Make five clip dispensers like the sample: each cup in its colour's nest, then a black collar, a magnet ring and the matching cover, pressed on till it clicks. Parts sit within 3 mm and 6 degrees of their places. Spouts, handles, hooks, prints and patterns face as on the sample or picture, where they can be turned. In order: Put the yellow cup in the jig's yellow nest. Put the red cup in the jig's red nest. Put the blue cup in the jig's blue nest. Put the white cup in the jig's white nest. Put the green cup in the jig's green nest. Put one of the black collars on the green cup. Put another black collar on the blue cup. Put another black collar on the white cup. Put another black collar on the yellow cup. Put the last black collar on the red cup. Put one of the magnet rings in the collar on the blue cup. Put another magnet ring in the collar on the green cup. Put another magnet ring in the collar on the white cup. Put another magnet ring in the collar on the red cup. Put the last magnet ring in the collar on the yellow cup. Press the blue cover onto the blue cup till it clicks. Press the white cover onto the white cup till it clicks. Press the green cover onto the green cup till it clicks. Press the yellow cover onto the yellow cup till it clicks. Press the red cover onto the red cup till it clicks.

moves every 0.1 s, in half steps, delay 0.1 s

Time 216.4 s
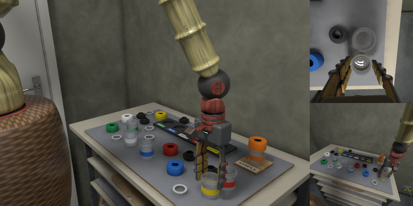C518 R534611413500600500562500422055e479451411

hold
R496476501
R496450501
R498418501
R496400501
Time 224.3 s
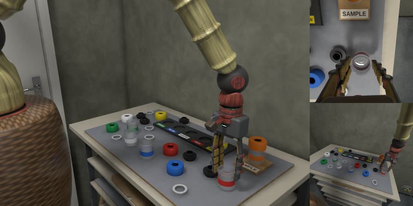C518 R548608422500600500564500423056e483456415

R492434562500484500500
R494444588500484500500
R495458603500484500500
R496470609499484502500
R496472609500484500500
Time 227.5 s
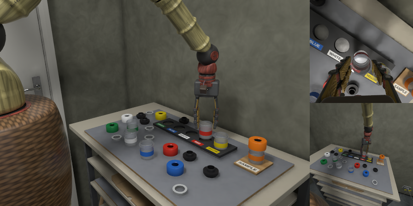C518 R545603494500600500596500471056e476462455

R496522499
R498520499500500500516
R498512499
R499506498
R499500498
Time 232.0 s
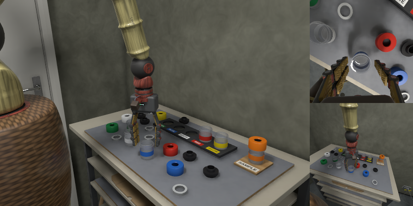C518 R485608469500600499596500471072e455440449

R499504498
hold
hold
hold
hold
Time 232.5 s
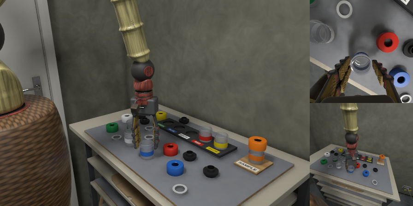C518 R485610469500600499596500471055e456442450

hold
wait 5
R503480503
R509460511
R523444536
R537444559
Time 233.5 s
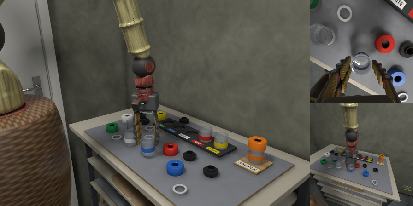C518 R487606471500600500596500471055e454439449

R552456579
R558470589
R560482594
R560486594502500499500
R559490592
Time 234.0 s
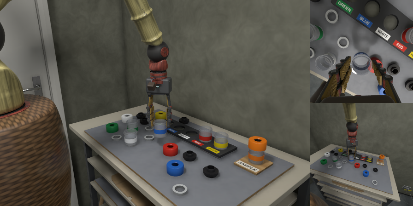C518 R500598492499600499596500471055e454439456

R559494590
R561498590
R559502590
R553508582
R543514567
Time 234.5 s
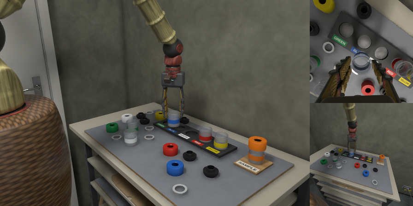C518 R515598516499600499596500471055e459451467

R529516544
R518516524
R508510509
R502506501
hold
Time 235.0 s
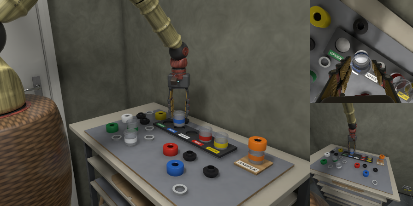C518 R521602526500600500596500471055e463461473

hold
hold
R499506496
R500516494
R500522494
R501520496500500500517
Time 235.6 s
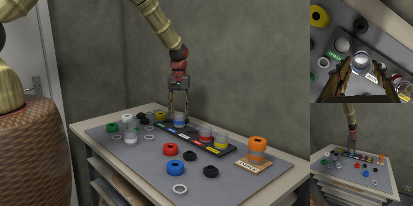C518 R521605525500600500596500471055e463463473

R499514498
R499508498
hold
hold
hold
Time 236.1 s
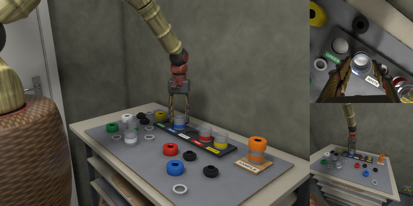C518 R521609525500600499596500471055e464465474

hold
hold
hold
hold
hold
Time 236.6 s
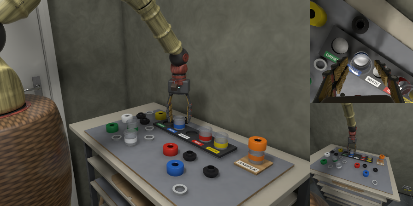C518 R521609525500600499596500471072e464465474

hold
R499474496
R497450495
R486420492
R466414480
R437432465
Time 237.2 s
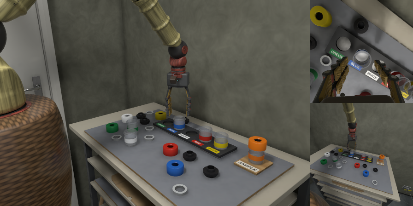C518 R519598525500600500596500471072e462459472

R412466452
R395498445
R393508444
R392514442
R394514442
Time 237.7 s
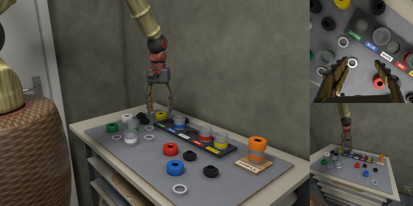C518 R496593512501600500596499471072e450442466

R394514442
R397514445
R410516451
R428520461
R455522475
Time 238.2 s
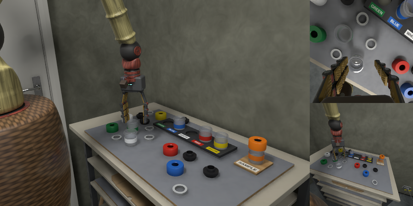C518 R472598499501600500596499471072e440435463

R479520486
R493512494
hold
R499496498502500501500
hold
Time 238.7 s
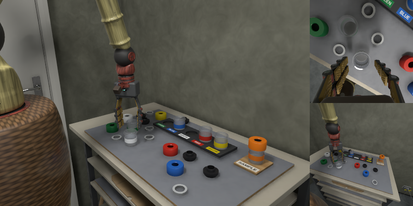C518 R467602497500600499596500471072e439436464

hold
hold
R501516496
R501532496
R499538496
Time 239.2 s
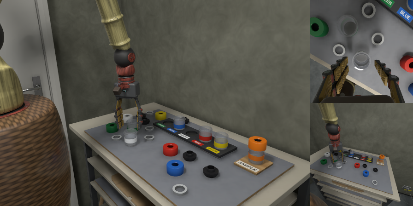C518 R467604496500600500596500471072e439437464

R501528498500500500480
R499518496
R499510496
hold
hold
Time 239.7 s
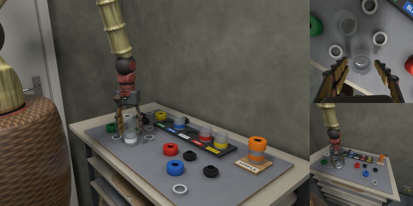C518 R467610496500600500596500471071e442443467

hold
R501498498
hold
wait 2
R511482499501498498500
R524468503501496498500
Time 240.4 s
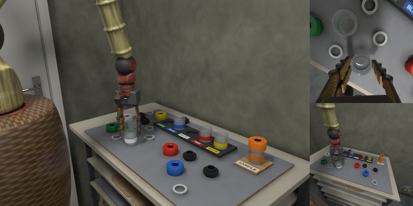C518 R467610496500600500596500471056e442443467

R554458507500494500500
R578462510499492502500
R597466516500490500500
R603474517500490500500
R608480516501492498500
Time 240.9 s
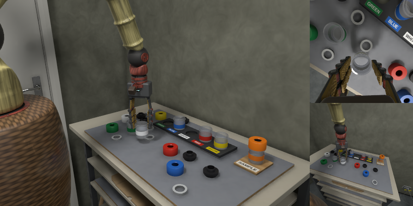C518 R482602499499600500597501477056e447440464

R608482516501492498500
R606484516501492498500
R606486516501490498500
R606492516501490498500
R605496518501492498500
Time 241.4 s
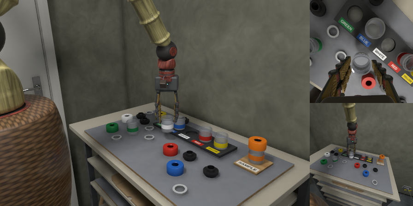C518 R509599505499600500599501484056e458447463

R594502514501492498500
R580506513501492498500
R552512507501490496500
R532512505501492496500
R510510501501492498500
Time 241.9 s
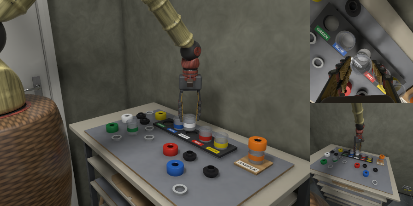C518 R532601509499600500600501492056e469459464

R502504499501494498500
hold
hold
hold
R498506499
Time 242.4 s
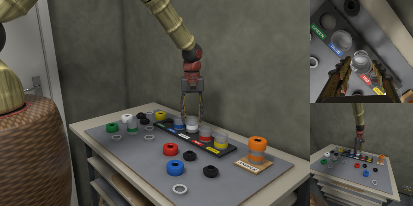C518 R533603509500600500600500496056e469461464

R498516499
R498524499
R498522499500500500516
R499514498
R499506498
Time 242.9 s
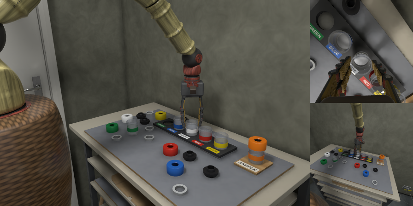C518 R533608510500600500600500496056e471464465

hold
R499498498
hold
hold
hold
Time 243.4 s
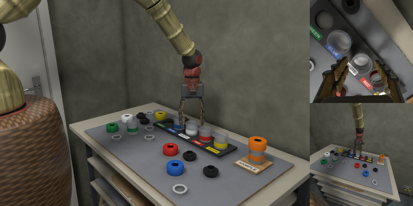C518 R533609510500600500600500496072e471465465

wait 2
R499474498
R497450497
R492418500
R477404500
R452406509
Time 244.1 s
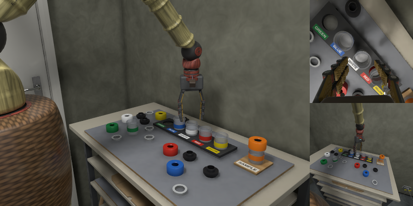C518 R532598510500600500600500496072e468459464

R420430517
R398468523
R386498526
R385518525
R385524525
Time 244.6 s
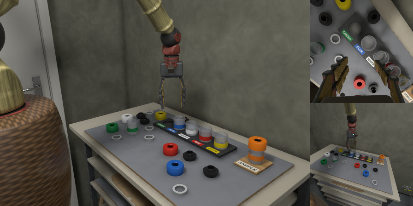C518 R510588515501600500600499496072e455443464

R387524524501500502500
R386522521
R388524522
R391526523
R405528519
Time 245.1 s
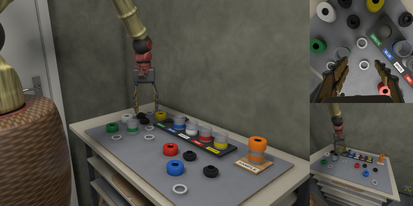C518 R481595521501600500600499496072e442440471

R425526516
R452524507
R475520501
R490510497
hold
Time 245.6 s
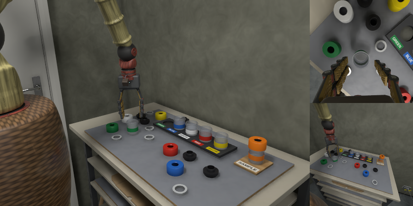C518 R467602523500600500600500496072e436442476

hold
hold
hold
R501514498
R502532499
R501538496
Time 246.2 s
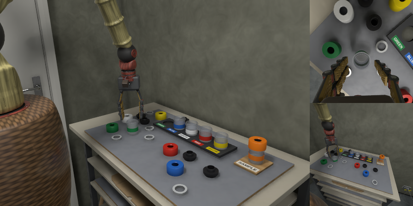C518 R467604524500600500600500496072e436443477

R502530499500500500480
R499518496
R499510496
hold
R501498498
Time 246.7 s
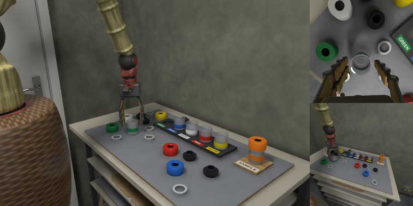C518 R467610524500600499600500496069e438449479

hold
hold
hold
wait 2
R508480500
R521464506
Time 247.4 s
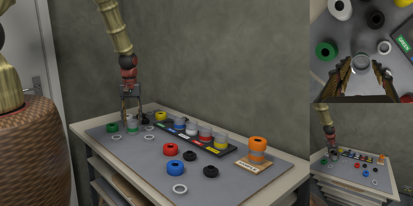C518 R467610524500600499600500496055e438449480

R549454518
R572460525
R592468535
R600478537
R602486538
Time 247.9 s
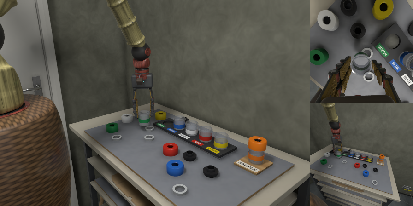C518 R483602531499600499600501496055e443449478

R600488537
R588492534
R575498528
R553506517
R535508510
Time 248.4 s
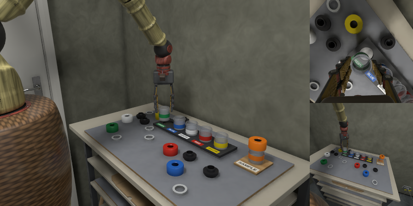C518 R506601540499600499600501496055e453459481

R517506505
R506502500
hold
hold
hold
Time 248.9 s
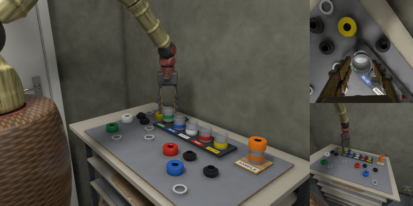C518 R509603541500600500600500496055e456463481

hold
R499506498
R497516497
R497524497
R499520498500500500517
R501512498
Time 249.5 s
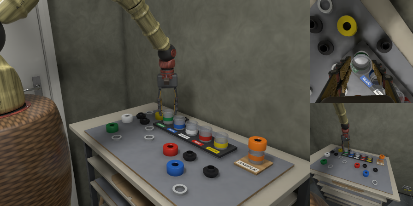C518 R509606541500600499600500496055e456466482

R499506498
R499500496502500499500
hold
Re509510511
hold
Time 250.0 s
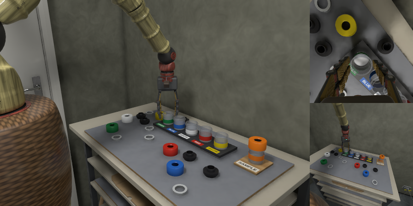C518 R509609541500600500600500496066e457467482

hold
hold
hold
hold
hold
hold
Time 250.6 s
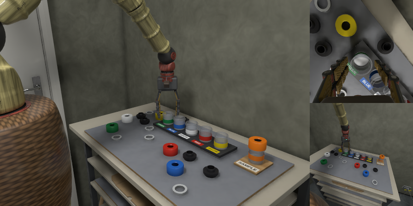C518 R509609541500600500600500496072e457467483

hold
R499494496
hold
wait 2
R499480498500496500500
R498458499500492500500
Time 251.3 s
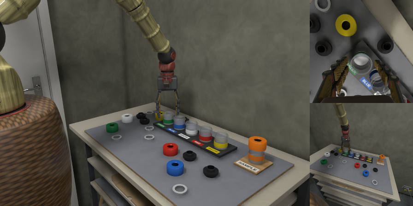C518 R509608541500600500600500496072e457467483

R492430506500490500500
R480418513500488500472
R460428530500486500500
R441454547500486500500
R428490561499486502500
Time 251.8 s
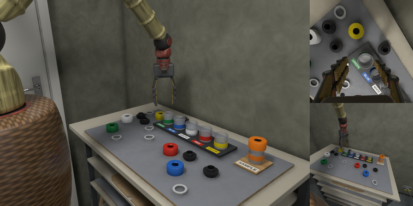C518 R503593546500600500600500507071e452456481

R427514564499486502500
R428532561499486502500
R428532561500486500500
R430536557502486501500
R432538555502486499500
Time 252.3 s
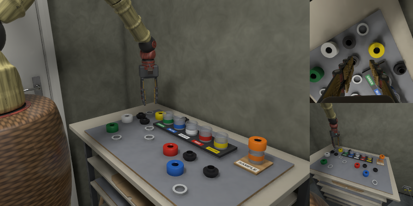C518 R485599562500600499598500519044e443461491

R444542542502486501500
R459540534502488501500
R478532519502490501500
R490522507502492501500
R497508497502494501500
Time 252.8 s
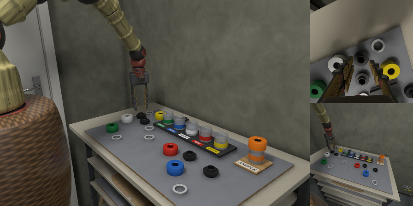C518 R474609571500600499596500529044e437470499

R499500496
hold
hold
hold
R501516496
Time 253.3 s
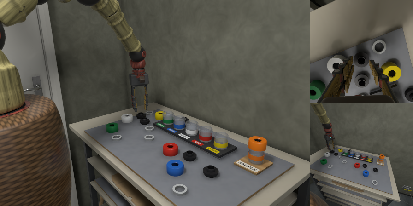C518 R474610571500600500595500531044e437471499

R501534496500500500478
R499536496
R501516498
R499500498
hold
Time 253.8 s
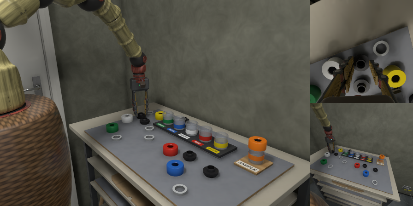C518 R474616571500600500595500531039e438476500

hold
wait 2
R501498496500500500494
R499496496
hold
hold
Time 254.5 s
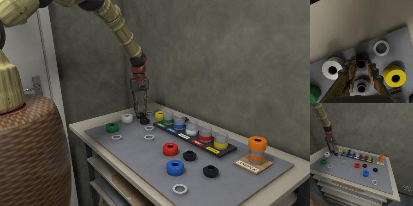C518 R474616571500600500595500531028e438476500

hold
R504480495
R510460488
R526440476
R539434459
R555436447
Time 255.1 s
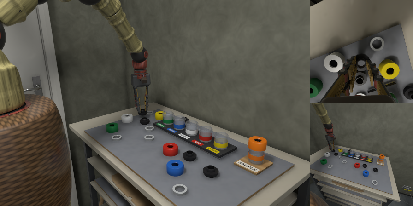C518 R477609569500600500595500531028e438471498

R565444440
R568454436
R571460435
R571464435
R571466435
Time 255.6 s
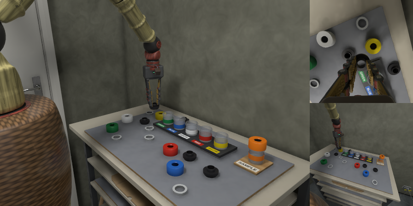C518 R494597554499600500595501531028e446460488

R563476439
R555488447
R538502463
R523510478
R510510488
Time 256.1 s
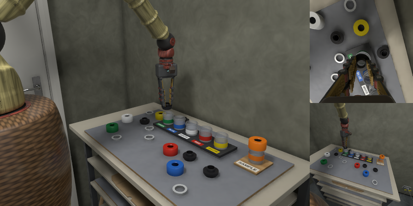C518 R508594542499600500595501531028e454457480

hold
hold
R499496498
hold
hold
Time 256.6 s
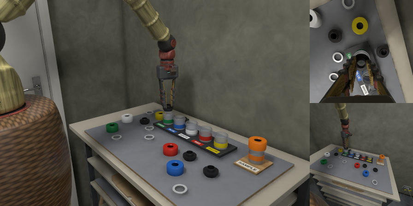C518 R509595542500600500595500531028e455458480

hold
R497508495
R497516495
R497522495
R501516498501500498516
R501512498
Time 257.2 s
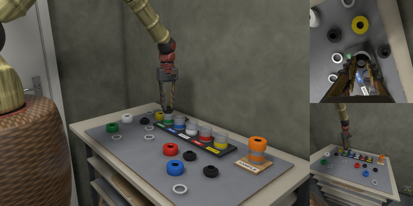C518 R509599541499600500595501531028e455460481

R501504498
hold
hold
hold
hold
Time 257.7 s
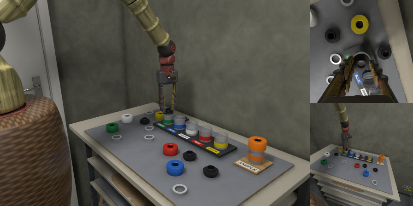C518 R509601542500600500595500531044e455462481

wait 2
R499476498
R494458498
R475444507
R448454514
R428486525
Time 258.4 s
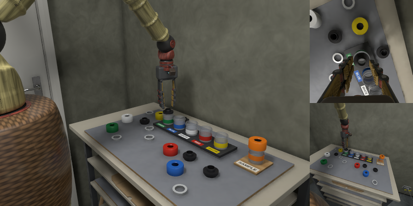C518 R507595542500600500595500531044e453457480

R416528530
R414556531499500502500
R418560531
R431552524
R446544516
